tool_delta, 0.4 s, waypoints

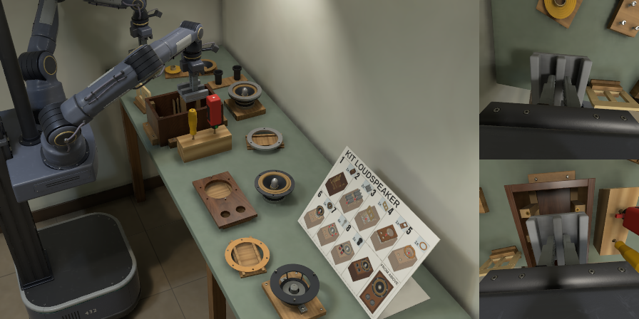R -169 1123 1799, 0 100 -1, 44 0 -90, 13. L -403 1151 2126, 0 100 0, 55 0 -84, 13. Base. Camera 2109, 0 63 77, 100 0 0

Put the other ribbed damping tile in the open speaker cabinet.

R536488513500500502496 L499500500500500500496 B500500500
